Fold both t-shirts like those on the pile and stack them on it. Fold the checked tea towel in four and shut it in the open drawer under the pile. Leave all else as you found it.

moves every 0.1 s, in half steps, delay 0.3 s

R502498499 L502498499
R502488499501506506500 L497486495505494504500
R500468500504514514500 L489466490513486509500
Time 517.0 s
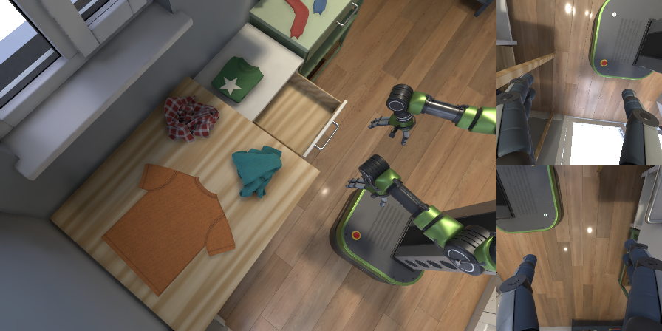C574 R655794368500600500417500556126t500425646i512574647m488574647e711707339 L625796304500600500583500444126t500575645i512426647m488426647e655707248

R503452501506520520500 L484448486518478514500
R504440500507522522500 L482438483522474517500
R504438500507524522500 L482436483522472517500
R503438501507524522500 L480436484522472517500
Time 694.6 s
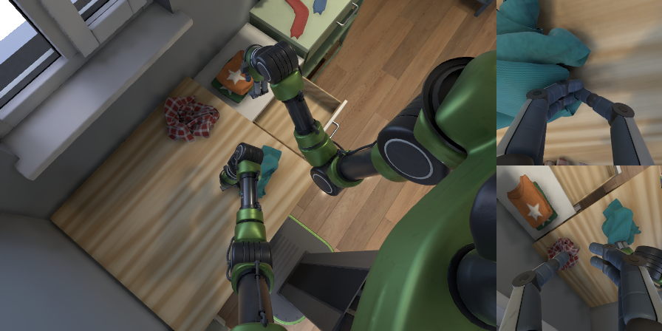C574 R508704369492600505543508410030t500476646i512523646m488524646e565703300 L493785312503600502418503443000t500503639i512497642m488491644e506696241

Li500509496
hold
Lm500515494
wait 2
Lt500486493
hold
R502502496 L499498494
R504508495495502503500 L489484486i500510495
R506516491492504505500 L479468478m500516493
R508520490488506507500 L473456472501500502500t500486492
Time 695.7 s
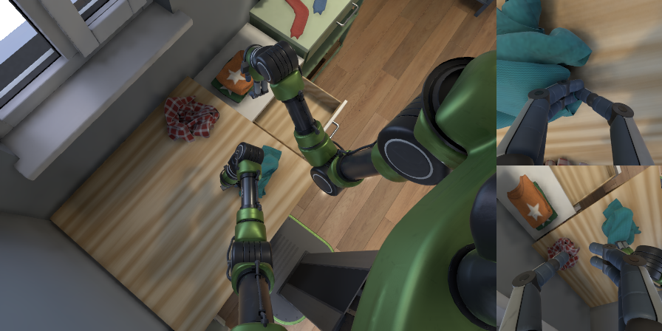C574 R508704369492600505543508410030t500476646i512523646m488524646e565703300 L493785312503600502418503443000t500503640i512498643m488491644e506696241

R509522487488508507500 L468450468504502502500
R510526486486508508500 L465448467505504504500
R510528486485508507500 L464448466506504506500
R508530486484508508500 L462446465506504506500
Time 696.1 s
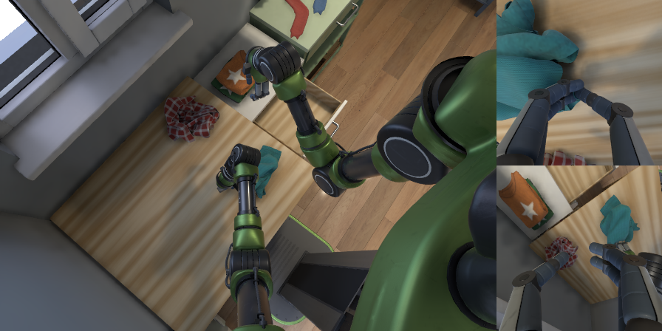C574 R509707368489599500540504409030t500476646i512523646m488524646e566704299 L490780309502600502418503443000t500503640i512498643m488491645e506699236

R506532487485510510500 L461446463509504506500
R506534487483510511500 L459446464509504506500
R505534485483510511500 L461444463509504506500
R505534485481508512500 L462440465509506506500
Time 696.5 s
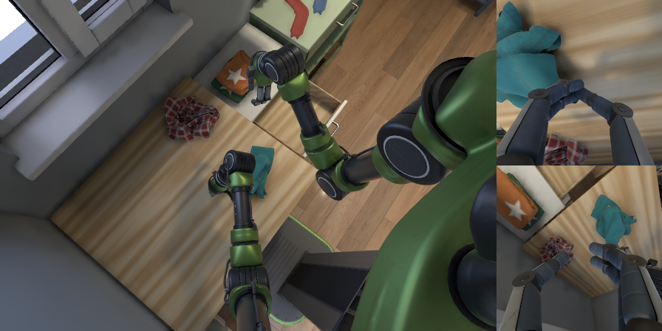C574 R510712366484598491536498407030t500476646i512523646m488524646e569704297 L483771303500600506416503445000t500503640i512498643m488491645e505702225

R504536483482506513500 L462438465507506507500
R504536483482506513500 L465434467507506507500
R501538483482506513500 L468430468507504507500
R501538483481506514500 L469428470507504507500
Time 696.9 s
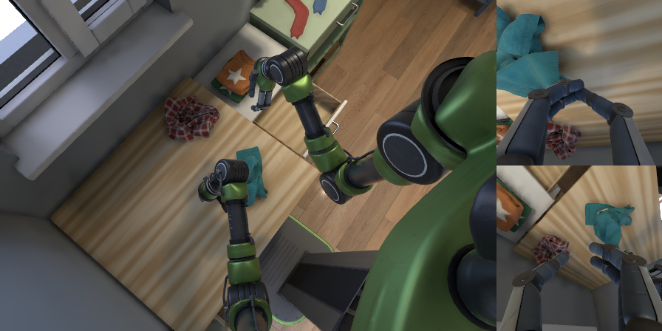C574 R511718364478596483531491405030t500476646i512523646m488524646e571704294 L477762298497599511415503448000t500503640i512498643m488491645e505704216

R498538482481506514500 L469426470507506507500
R498536482481506514500 L470426471505506508500
R497536480482506513500 L473424472504506507500
R500534481481504514500 L474426474504504507500
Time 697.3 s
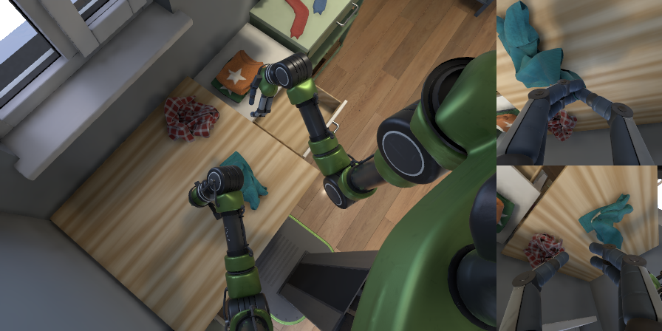C574 R511725361468591472529481406030t500476646i512523646m488524646e573705291 L470748292493598516413502451000t500503640i512498643m488491645e505704209

R498532482480502513500 L477426474506504506500
R498530482481500512500 L478426476506504506500
R497530480481500512500 L479426478504506507500
R498530482483502511500 L482430478504506507500
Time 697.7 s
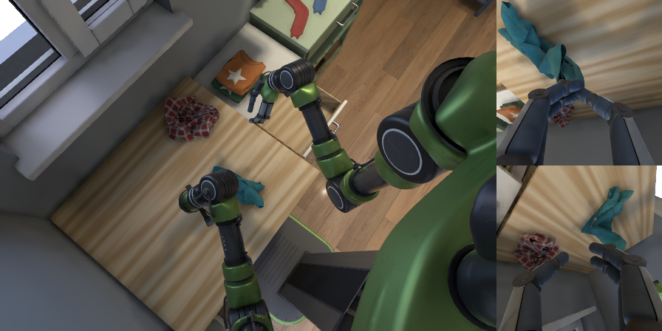C574 R510731358460584463528473408030t500476646i512523646m488524646e575705288 L465735288490598520411500454000t500503640i512498643m488491645e506705205

R498528482483502511500 L484432482504504507500
R497524483485500510500 L487436482506504506500
R497522483485500510500 L489438486505504504500
R498520485486500508500 L492442486503504505500
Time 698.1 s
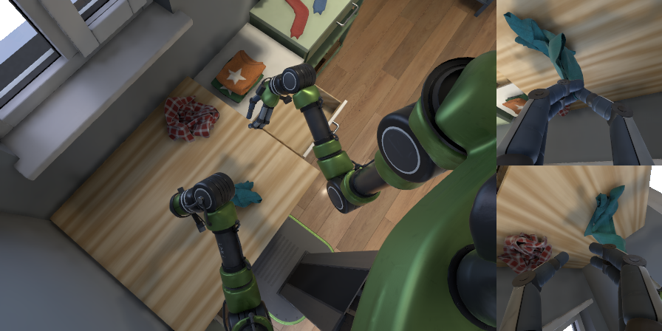C574 R509737355454576454529465411030t500476646i512523646m488524646e575705287 L461723285487596523410498457000t500503640i512498643m488491645e506705204

R499518487488500507500 L493452488503502505500
L496470493
hold
L501496497
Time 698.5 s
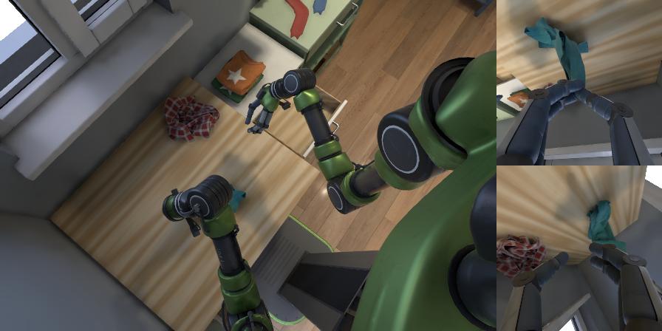C574 R509740352450570448531459414030t500476646i512523646m488524646e575705287 L459713283485596526409497459000t500503640i512498643m488491645e506705205

hold
hold
hold
L501496497
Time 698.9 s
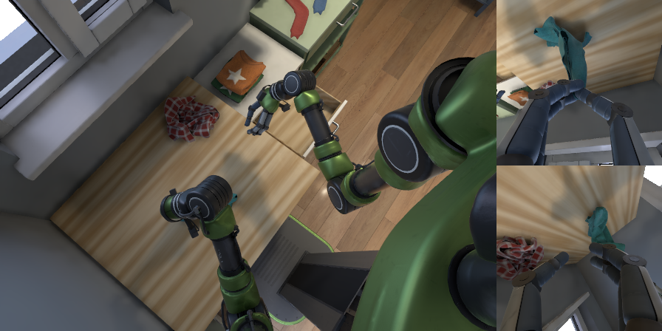C574 R508742351449567446532457416030t500476646i512523646m488524646e575705287 L458710282484595527409496459000t500503640i512498643m488491645e505705205

R501488497e502490499 L501488497e499490503
R501472497e502474499 L501472497e499474503
R502454499e500458500 L502454499e499458503
R502440499e500450500 L502440499e497450507
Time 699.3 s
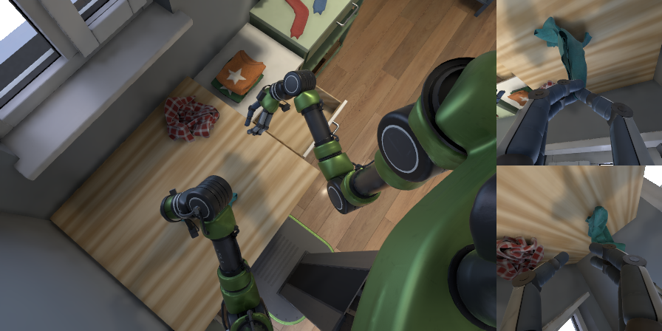C574 R508742351449567446532457416030t500476646i512523646m488524646e575705287 L458709282484595527409496459000t500503640i512498643m488491645e505705205

R502438499e500448500 L502438499e497448507
R501440497e500448500 L501442497e499448506
R499446498e500448500 L501448497e500448500
R499446498e500448500 L501448497e500448500
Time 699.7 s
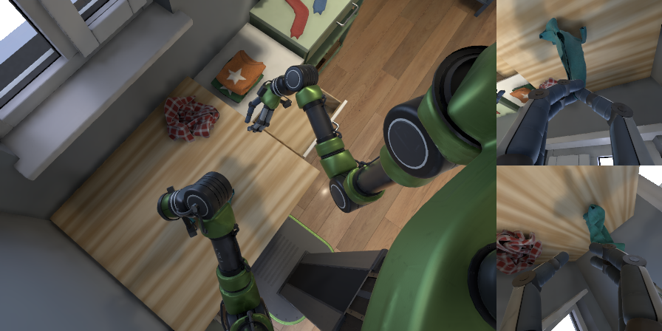C574 R508733351449567446532457416030t500476646i512523646m488524646e575699287 L458701282484595527409496459000t500503640i512498643m488491645e505699206

R501446497e500448500 L501448497e500448500
R501448497e501448497 L501450497e500448500
R502456499e501448497 L501456497e502448496
R502470499e501456497 L501468497e502456492
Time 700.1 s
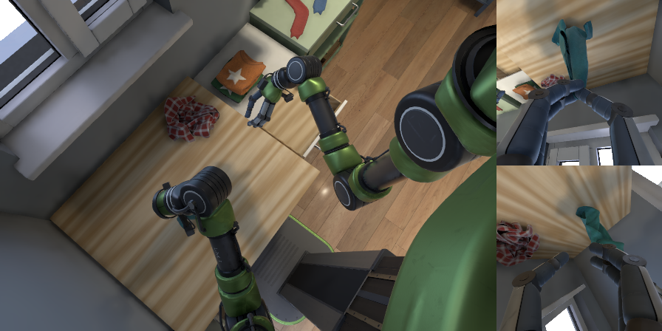C574 R508724351449567446532457416030t500476646i512523646m488524646e575690287 L458692282484595527409496459000t500503640i512498643m488491645e505690207

hold
hold
hold
L502498499
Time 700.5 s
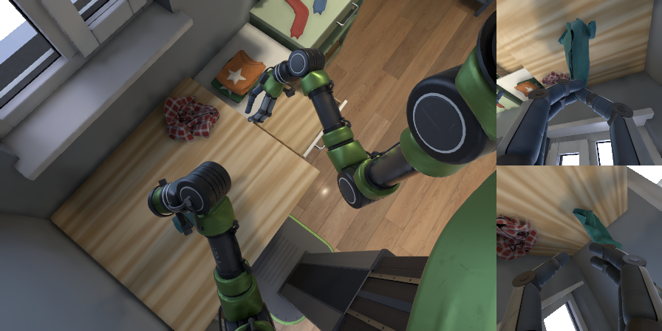C574 R508717352449567446532457416030t500476646i512523646m488524646e575681287 L458685282484595527409496459000t500503640i512498643m488491645e505681206

hold
hold
hold
hold
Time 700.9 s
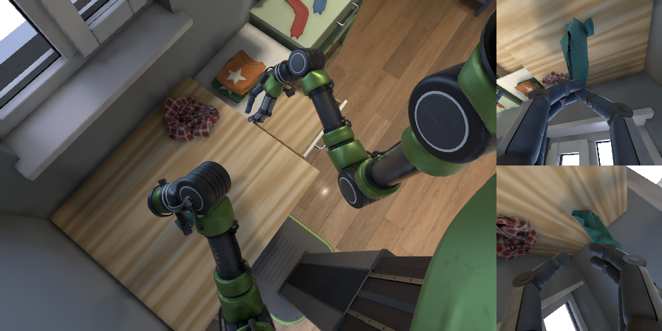C574 R508717352449567446532457416030t500476646i512523646m488524646e575680287 L458685282484595527409496459000t500503640i512498643m488491645e505679205

hold
hold
hold
hold
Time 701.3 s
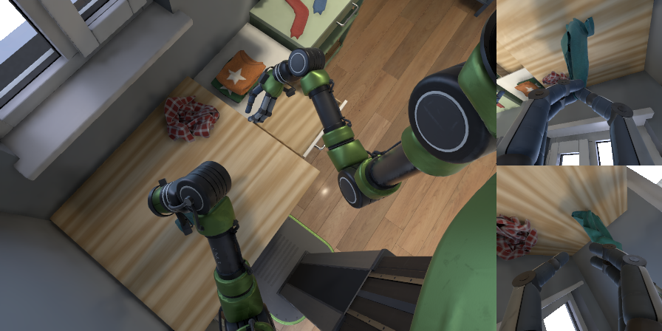C574 R508717352449567446532457416030t500476646i512523646m488524646e575680287 L458685282484595527409496459000t500503640i512498643m488491645e505680205

hold
hold
hold
hold
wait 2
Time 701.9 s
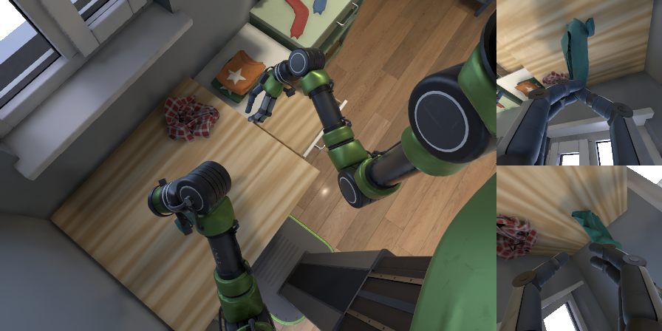C574 R508717352449567446532457416030t500476646i512523646m488524646e575680287 L458685282484595527409496459000t500503640i512498643m488491645e505680205

hold
hold
R489514479494508490500t500497500i500504500m500503500 L496498505502498499500
R476532458486516481500t500493500i500508500m500507500 L490496514503494501500
R468546445482520471500t500493500 L482496523504490502500
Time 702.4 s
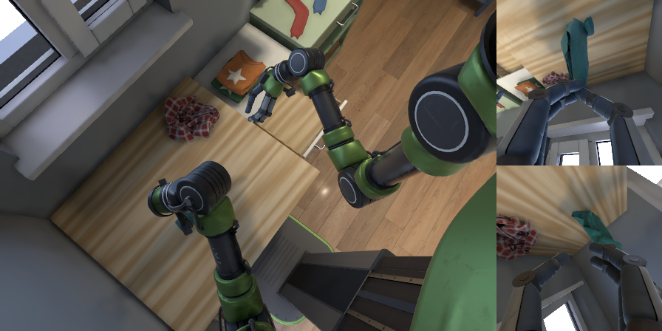C574 R508717352449567446532457416030t500476646i512523646m488524646e575680287 L458685282484595527409496459000t500503640i512498643m488491645e505680205

R467548443484522467500i500505500 L478496528506488501500
R468550445489524467500 L474494533507486503500
R472552447491526468500 L473494536507484503500
R475554449496528467500 L471492540508484505500
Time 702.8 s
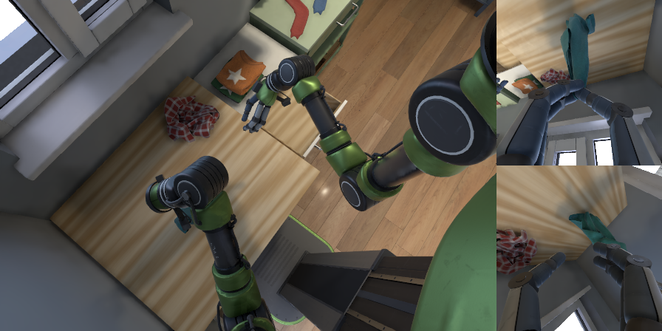C574 R504722345452569445519447417042t500470646i512529647m488529647e576679286 L456684285482595527411496455000t500503640i512498643m488491645e505679208

R478552450501530468500 L469492541508482502500
R480552453509530469500 L469492541508482502500
R482552457514530473500 L469492541508482505500
R484548463520530476500 L471494540508484505500
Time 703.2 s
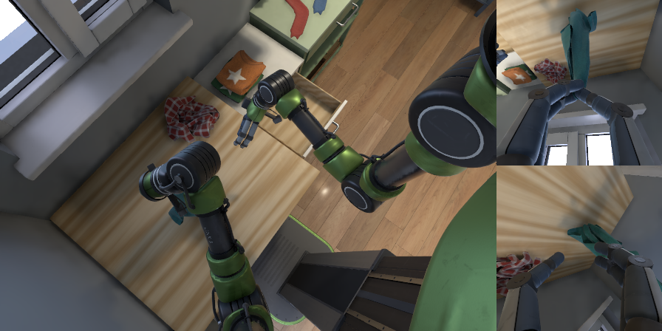C574 R499732336458575449495442419045t500469646i512530647m488530647e578679285 L451684292478593529415497447000t500503640i512498643m488491645e502679215

R487544468525530480500 L471494540508484505500
R489540474528528485500 L473494536508484502500
R486534478531526490500 L475494532507486503500
R487528482535524495500 L479496527506488501500
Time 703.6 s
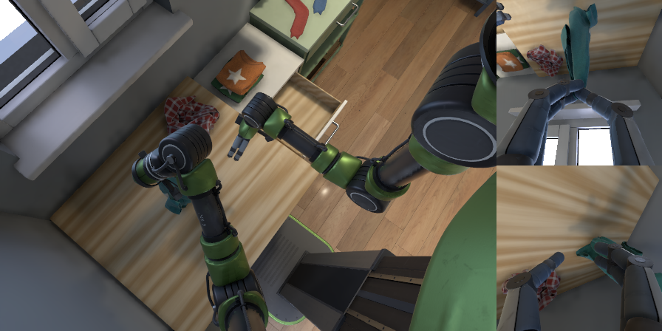C574 R496741330464585463470452418045t500468646i512530647m488530647e580679285 L445682300473591531421498438000t500503640i512498643m488491645e499677223

R483520485537520498500 L482496523504490502500
R483510487538518504500 L488496515
R478504488539516509500
R478496488540514515500
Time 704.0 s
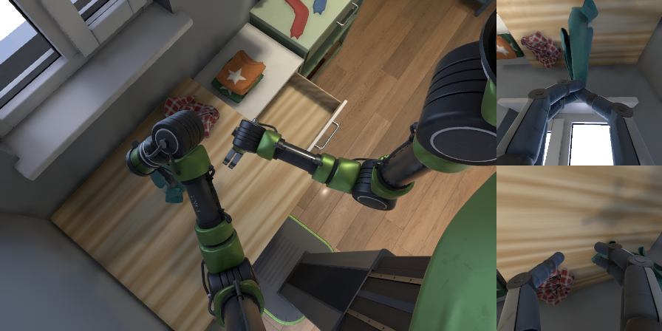C574 R494748327466593486455470416045t500468646i512530647m488530647e583679286 L440682306470590532427499432000t500502640i512498643m488491645e497675229

R475490487539510518500
R474484485537506522500
R471478483535504525500
R470474479534500528500
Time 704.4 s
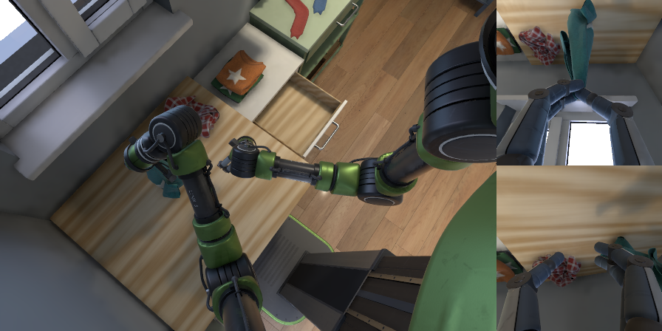C574 R490749326461591512447488416045t500468646i512530647m488530647e585679287 L439682307469589532428499430000t500502640i512498643m488491645e496674231

R468470475532498529500
R469464470529496531500
R470460467527494535500
R471458461525492536500
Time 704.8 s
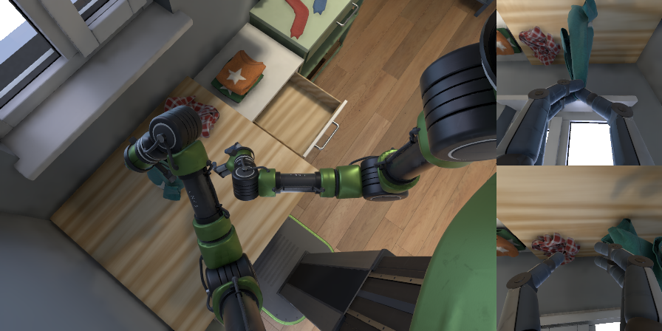C574 R484745323449580532447499415045t500468646i512530647m488530647e587679289 L439682307469589532428499430000t500502640i512498643m488491645e496674231

R472458459522490536500
R473454453521488537500
R475454449519486538500
R478452446517484539500
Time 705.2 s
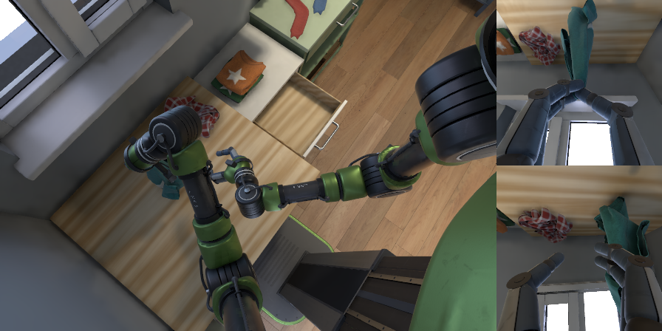C574 R478737318433561541449503414045t500468646i512530647m488530647e588678291 L439682307469589532428499430000t500502640i512498643m488491645e496674231

R480452442514484538500
R482450438512482538500
R487454437511480536500
R493468455506486525500
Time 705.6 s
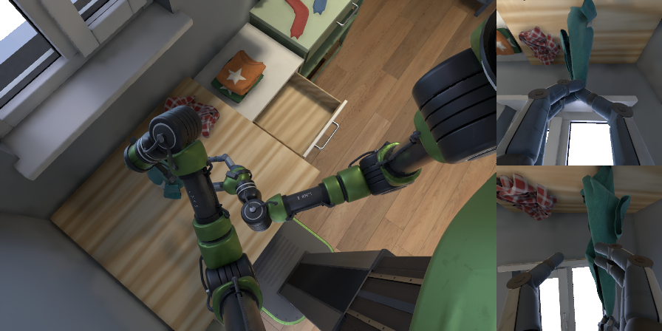C574 R474730310420542542455503411045t500468646i512530647m488530647e589678294 L439682307469589532428499430000t500502640i512498643m488491645e496674231

R498482478503492512500
hold
hold
R502500499
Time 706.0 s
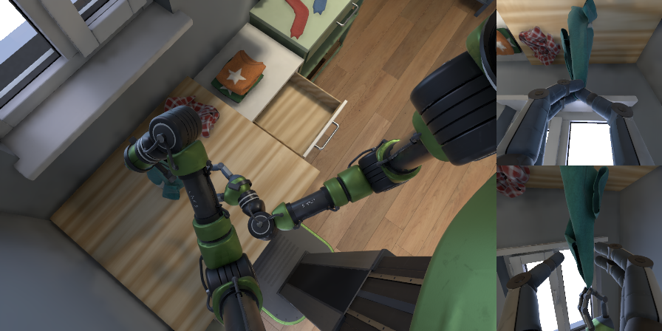C574 R471721300409521535465500407045t500468646i512530647m488530647e589678296 L439682307469589532428499430000t500502640i512498643m488491645e496674231

hold
hold
R501500497
R501502497
